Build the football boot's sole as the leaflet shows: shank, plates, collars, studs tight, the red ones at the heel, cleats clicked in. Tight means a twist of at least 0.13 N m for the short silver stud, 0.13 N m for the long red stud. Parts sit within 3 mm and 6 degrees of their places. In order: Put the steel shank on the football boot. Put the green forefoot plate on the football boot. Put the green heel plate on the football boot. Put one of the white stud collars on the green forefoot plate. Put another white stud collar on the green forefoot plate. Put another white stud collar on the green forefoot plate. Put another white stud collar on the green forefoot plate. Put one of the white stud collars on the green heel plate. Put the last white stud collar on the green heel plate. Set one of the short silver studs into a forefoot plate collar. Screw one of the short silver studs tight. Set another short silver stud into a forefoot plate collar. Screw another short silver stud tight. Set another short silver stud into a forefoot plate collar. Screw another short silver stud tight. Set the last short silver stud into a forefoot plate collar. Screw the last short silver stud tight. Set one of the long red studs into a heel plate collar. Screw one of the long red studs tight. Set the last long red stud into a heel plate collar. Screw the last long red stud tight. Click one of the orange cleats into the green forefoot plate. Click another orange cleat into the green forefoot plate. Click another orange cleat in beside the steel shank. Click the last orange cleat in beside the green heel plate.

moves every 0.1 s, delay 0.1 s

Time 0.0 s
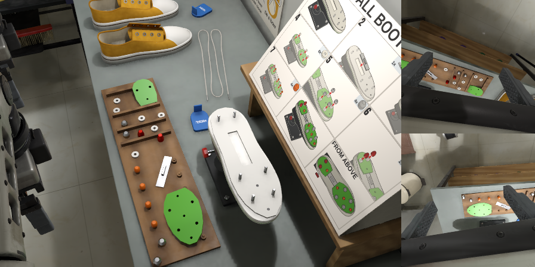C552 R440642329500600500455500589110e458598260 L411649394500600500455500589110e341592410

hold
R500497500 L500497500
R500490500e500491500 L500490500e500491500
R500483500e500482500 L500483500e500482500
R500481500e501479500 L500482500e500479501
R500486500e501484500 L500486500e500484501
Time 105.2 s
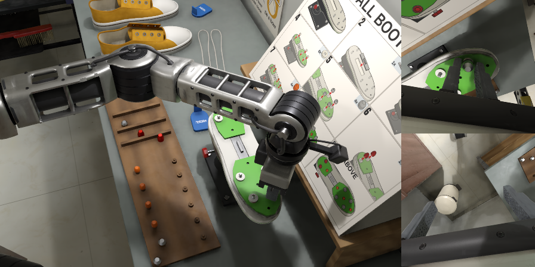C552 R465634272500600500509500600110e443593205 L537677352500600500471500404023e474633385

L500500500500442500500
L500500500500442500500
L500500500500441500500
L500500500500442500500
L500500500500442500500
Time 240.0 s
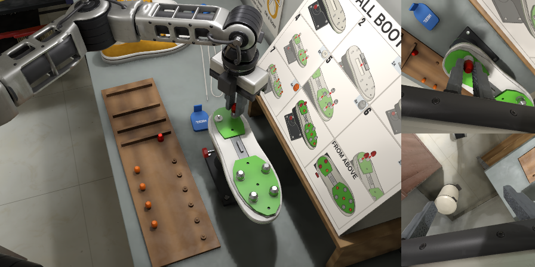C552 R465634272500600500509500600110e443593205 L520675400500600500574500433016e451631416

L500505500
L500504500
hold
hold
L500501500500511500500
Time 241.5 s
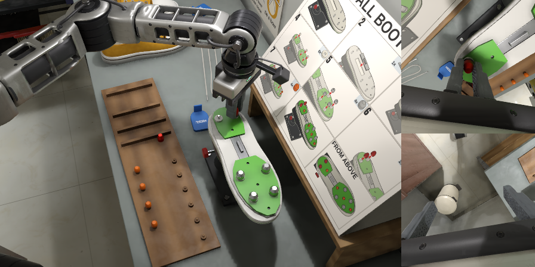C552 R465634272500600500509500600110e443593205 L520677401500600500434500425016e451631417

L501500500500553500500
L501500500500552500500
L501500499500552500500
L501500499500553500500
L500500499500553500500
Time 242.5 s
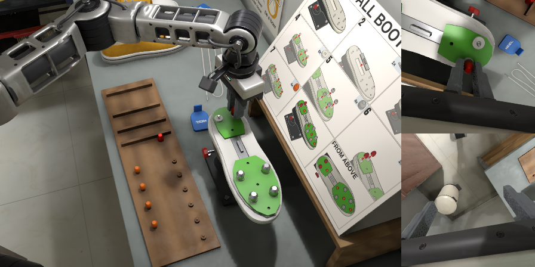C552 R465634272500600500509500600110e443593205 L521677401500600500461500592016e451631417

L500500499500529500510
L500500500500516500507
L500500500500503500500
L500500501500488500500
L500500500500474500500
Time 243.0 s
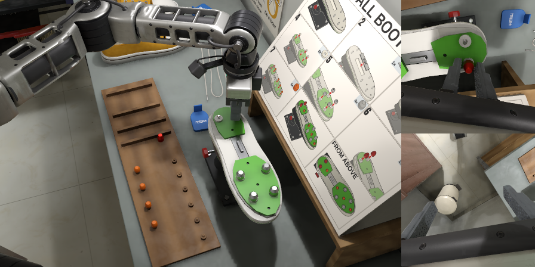C552 R465634272500600500509500600110e443593205 L521677401500600500506500600023e451631416

L500500500500459500500
L499500500500447500500
L499500500500443500500
L499500501500442501500
L500500500500441500500e500496499
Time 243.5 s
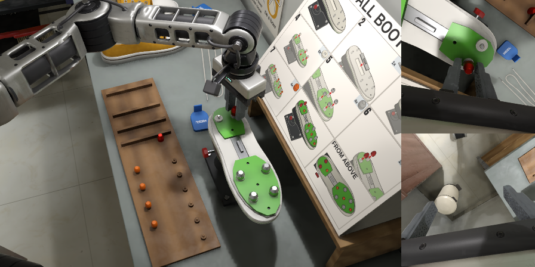C552 R465634272500600500509500600110e443593205 L521677401500600500432500573023e451631417

L500500500500441500500
L500499500500442500500
L500500500500442500500
L500500500500442500500
L500500500500441500500
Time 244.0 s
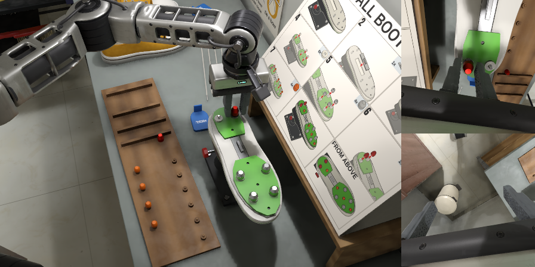C552 R465634272500600500509500600110e443593205 L521677401500600500404500470023e451631416

L500500500500441500500
L500500500500442500500
L500500500500442500500
L500500500500441500500
Re500500500 L500500500501441500500e499497501
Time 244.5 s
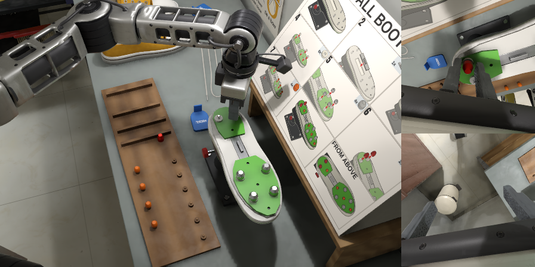C552 R465634272500600500509500600110e443593205 L521677401500600500485500401023e451631416

L500500500501442500500
L500500500500442500500
L500500500500442500500
L500500500500442500500
L500500500500441500500
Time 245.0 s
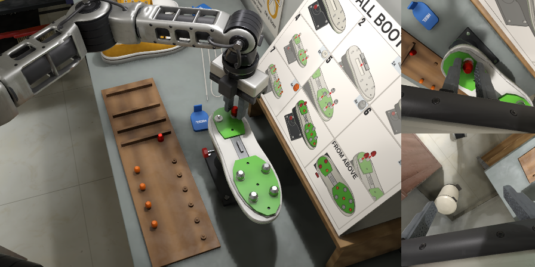C552 R465634272500600500509500600110e443593205 L521677401500600500583500444023e451631416

L500500500500441500500
L500500500500442500500
Re500500500 L500500500500442500500e500497500
L500500500500443500500
L500500500500454500500
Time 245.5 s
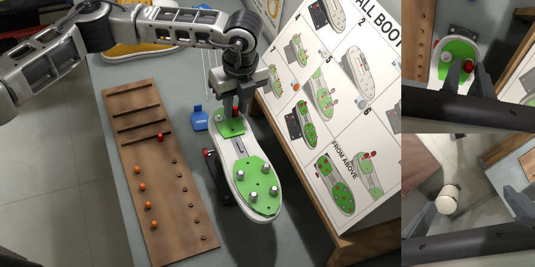C552 R465634272500600500509500600110e443593205 L521677401500600500587500550023e451631416

L500501500500467500486
L500500500500482500500
hold
hold
hold
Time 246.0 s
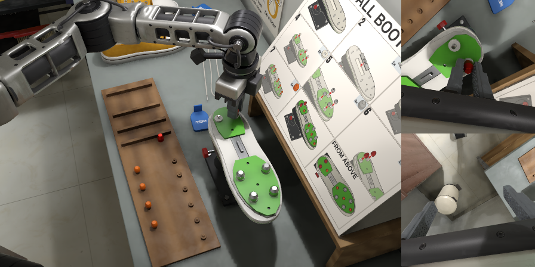C552 R465634272500600500509500600110e443593205 L521677401500600500550500587016e451631416

hold
L500500500500513500500
L500500500500527500500
L500500500500541500500
L500500500500553500500
L500500500500557500500
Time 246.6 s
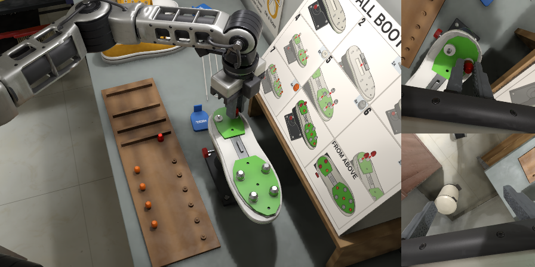C552 R465634272500600500509500600110e443593205 L521677401500600500579500562016e451631416

L500500500500558500500
L500500500500559500500
L500500500500559500500
Re500500500 L500500500500558500500e500496500
L500500500500558500500
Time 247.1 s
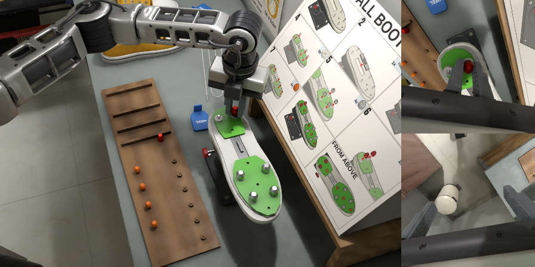C552 R465634272500600500509500600110e443593205 L520677401500600500590500457016e451632416

L500500500500558500500
L501500500500559500500
L501500500500559500500
L501500500500558500500
L501500500500558500500
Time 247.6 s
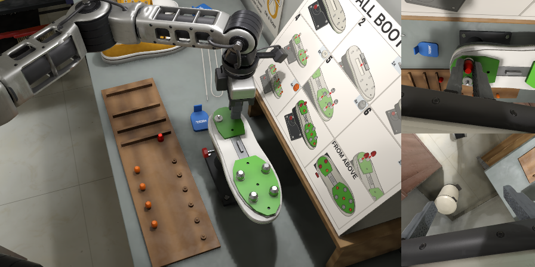C552 R465634272500600500509500600110e443593205 L520678401500600500500500400016e451631416

L501500500500559500500
L501500500500559500500
L501500499499558500500
L500500499499558500500e499497500
L500500499500559500500
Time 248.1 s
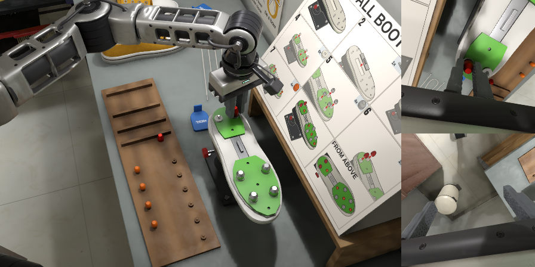C552 R465634272500600500509500600110e443593205 L520678401500600500410500456016e451631416

L500500499500559500500
L500500499500559500500
L500500499500558500500
L500500499500558501500
L500500499500559501500
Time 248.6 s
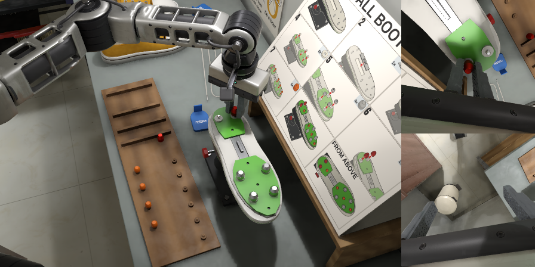C552 R465634272500600500509500600110e443593205 L521678401500600500421500562016e450631417

L500500499500557500500
L500500499500546500500
L500500500500533500510
L500500500500518500507
hold
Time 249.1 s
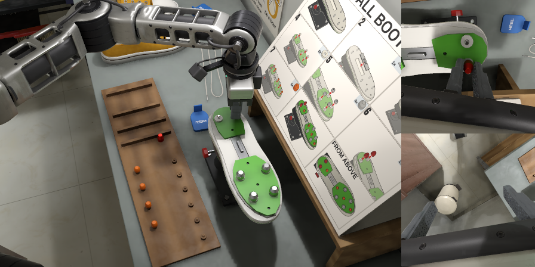C552 R465634272500600500509500600110e443593205 L521678401500600500502500600021e451631417

hold
L500500500500498500500
L500500500500487500500
Re499500500 L500500500500474500500e500497500
L500500500500459500500
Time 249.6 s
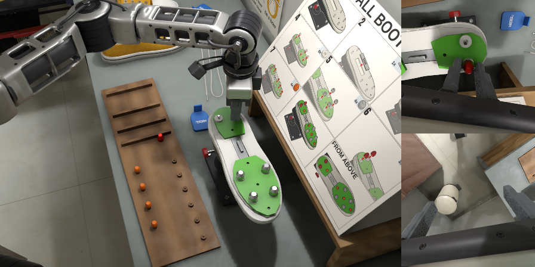C552 R465634272500600500509500600110e443593205 L521678401500600500499500600023e451631416

L500499500500447500500
L500500500500443500500
L500500500500442500500
L500500500500441500500
L500500500500441500500
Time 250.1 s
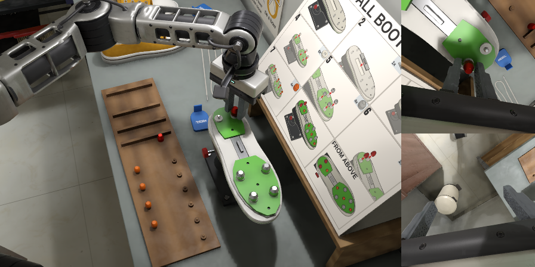C552 R465634272500600500509500600110e443593205 L521677401500600500417500556023e451631416

Re499500500 L500500500500442500500e499497501
L500500500500442500500
L500500500500442500500
L500500500500442499500
L500500500500441499500
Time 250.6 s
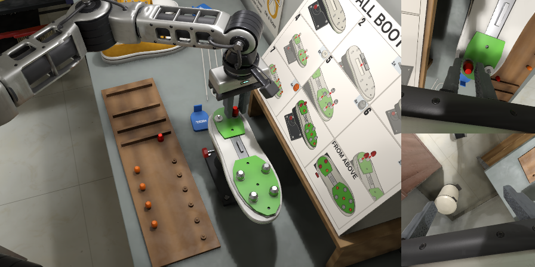C552 R465634272500600500509500600110e442593205 L521678401500600500413500450023e451631416

L500500500500441500500
L500500500500442500500
L500500500500442500500
L499500500500441500500
L500500500500441500500e499498500
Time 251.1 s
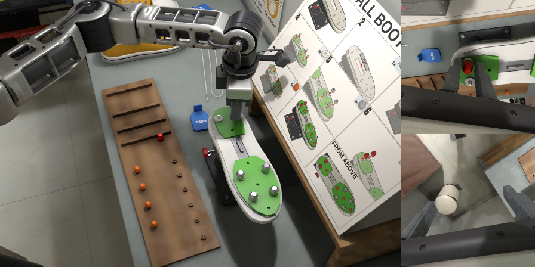C552 R465634272500600500509500600110e442593205 L521678401500600500507500400023e451631416

Re502502500 L500500500500442500500
L500500500500442500500
L500500500500442500500
L500500500500442500500
Re500500500 L500500500500441500500e500497500
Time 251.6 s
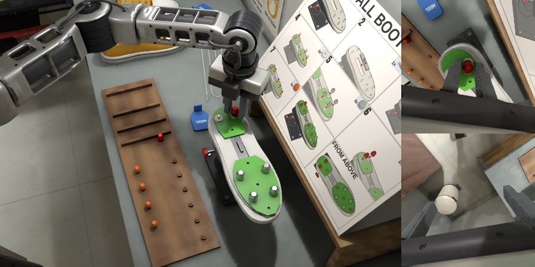C552 R465634272500600500509500600110e443593205 L521678401500600500593500463023e451632416

L500500500500441500500
L500499500500442500500
L500501500500444500500
L500501500500454500500
L500500500500467500486
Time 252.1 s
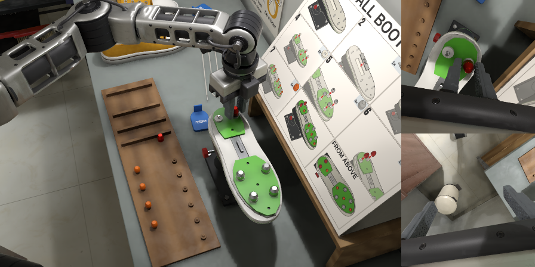C552 R465634272500600500509500600110e443593205 L521678401500600500574500567023e451631416

L500499500500482500500
hold
hold
hold
hold
L500500500500513500500
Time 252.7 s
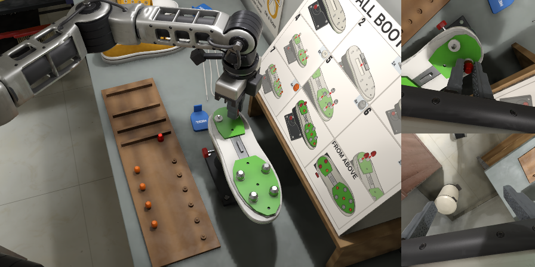C552 R465634272500600500509500600110e443593205 L521678401500600500550500587015e451632416

L500500500500527500500
L500500500500541500500
L500500500500552500500
L500500500500557500500
Re500500500 L500500500500559500500e500496500
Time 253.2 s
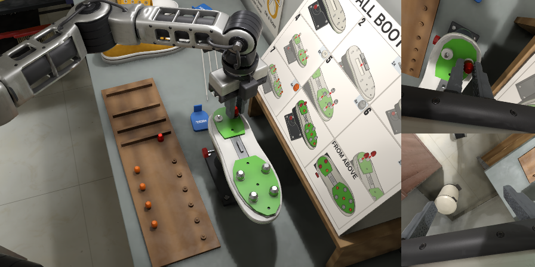C552 R465634272500600500509500600110e443593205 L521678401500600500590500544015e451632416

L500500500500559500500
L500500500500558500500
L500500500500558500500
L500500500500559500500
L500500500500559500500
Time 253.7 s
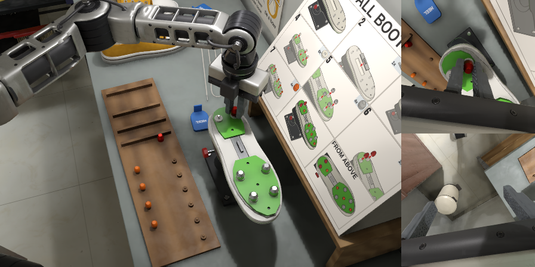C552 R465634272500600500509500600110e443593205 L520678401500600500578500438015e450631417

L501500500500558500500
L501500500501558500500
L501500500501559500500
L501500500500559500500
Re500500500 L501500500500558500500e499497500
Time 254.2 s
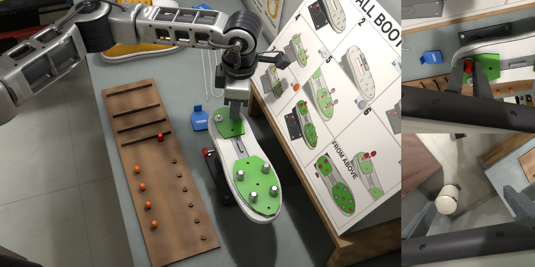C552 R465634272500600500509500600110e443593205 L520678401500600500478500402015e451632416

L501500500500558500500
L500500499500559500500
L500500499500559500500
L500500499500558500500
L500500499499558500500
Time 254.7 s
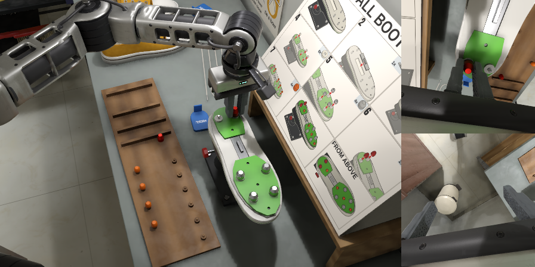C552 R465634272500600500509500600110e443593205 L520678401500600501403500477015e451631417

L500500499500559500500
L500500499500559500500
L500500499500559500500
Re500500501 L500500499500558501500e500496500
L500500499500556501500
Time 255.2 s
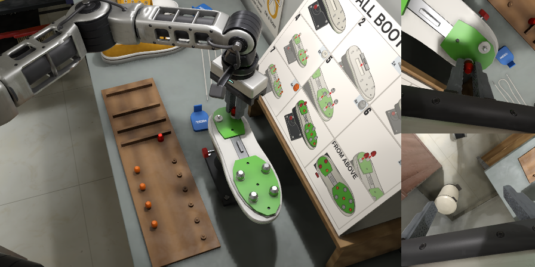C552 R465634272500600500509500600110e443593205 L521678401501600500437500578015e450631417

L500500499500546500500
L500500500500533500510
L500500500500518500507
hold
L500500500
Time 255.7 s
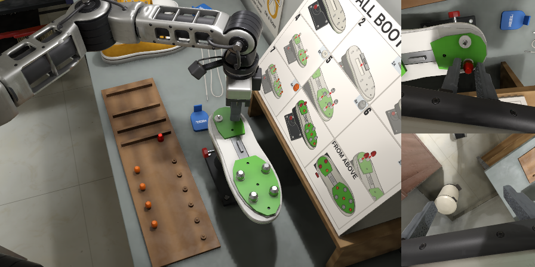C552 R465634272500600500509500600110e443593205 L521678401500600500506500600022e451631416

L500500500500498500500
L500500500500488500500
L500500500500474500500
L500500500500459500500
L500500500500447500500
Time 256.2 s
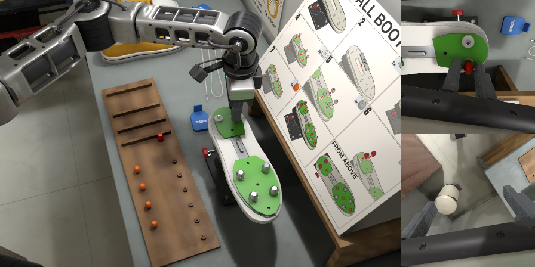C552 R465634272500600500509500600110e443593205 L521678401500600500487500599022e451631417

L500500500500443500500
L500500500500442500500
L500500500500441500500
L500500500500441500500e498498500
L500500500500442500500
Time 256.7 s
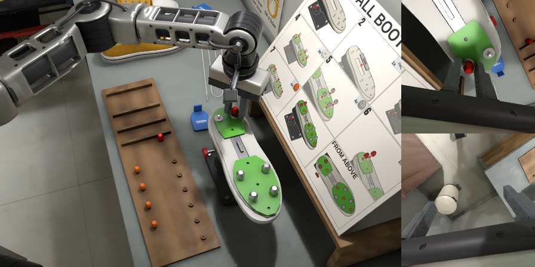C552 R465634272500600500509500600110e443593205 L521678401500600500407500536022e451631416

L500500500500442500500
L500500500500441500500
L500500500500441500500
L499500500500442500500
L499500500500442500500
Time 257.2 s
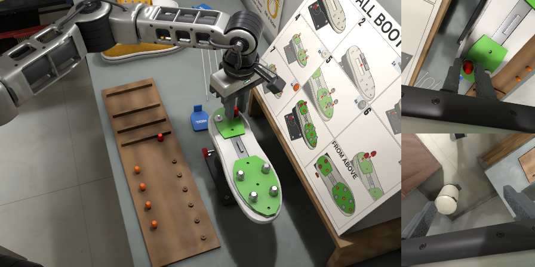C552 R465634272500600500509500600110e443593205 L521678401500600500427500432022e451631416

L500500500500442499500e499497500
L501500500500442499500
L500500500500441500500
L500500500500441500500
L500500500500442500500
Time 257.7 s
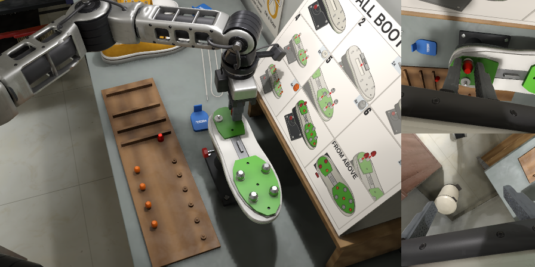C552 R465634272500600500509500600110e443593205 L521678401500600500530500404022e451631417

L500500500500442500500
L500500501500441500500
L500500500500441500500
Re500500501 L500500500500442500500e500497500
L500500500500442500500
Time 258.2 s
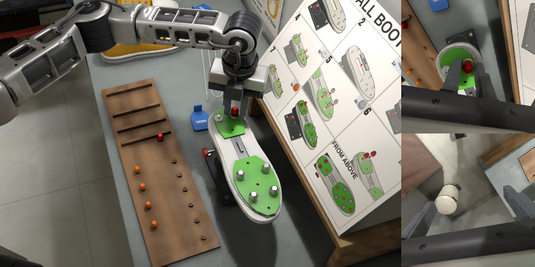C552 R465634272500600500509500600110e443593205 L521678401500600500599500485022e451632417

L500499500500441500500
L500500500499443500500
L500500500500454500500
L500500500500468500486
L500500500500483500500
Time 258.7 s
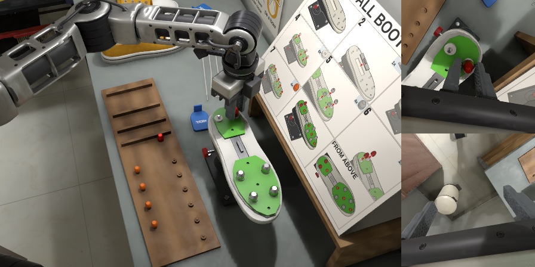C552 R465634272500600500509500600110e443593205 L521678401500600500563500578022e451631416

hold
hold
L500500500500500500500
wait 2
L500500500500512500500
L500500500500527500500
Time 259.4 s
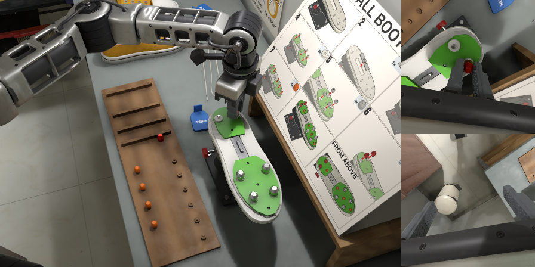C552 R465634272500600500509500600110e443593205 L521678401500600500550500587016e451632416

L500500500500542500500
L500500500500553500500
L500500500500557500500
L500500500500558500500
Re500500500 L500500500500558500500e500496500
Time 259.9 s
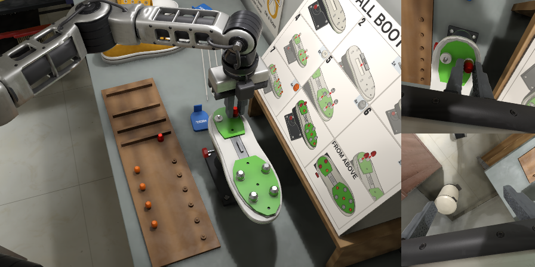C552 R465634272500600500509500600110e443593205 L521678401500600500597500522016e451632416

L500500500500558500500
L500500500500559500500
L500500500500559500500
L501500500500558500500
L501500500500558500500
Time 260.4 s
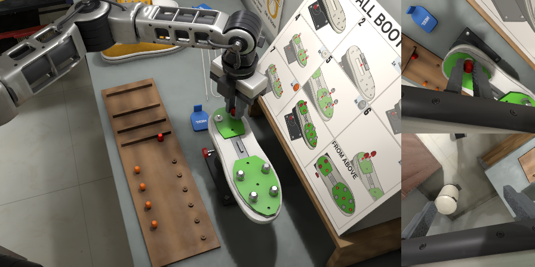C552 R465634272500600500509500600110e443593205 L520678401500600500563500422016e450631417

L501500500500559500500
L501500500500559500500
L501500500500558500500
L501500500500558499500
L501500499500559499500e499497500
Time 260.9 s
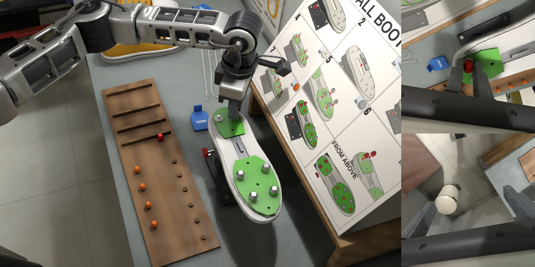C552 R465634272500600500509500600110e443593205 L520678401499600500457500410016e451632416

L501500499500559500500
L501500499500558500500
L500500499500558500500
L500500499500559500500
L500500499500559500500
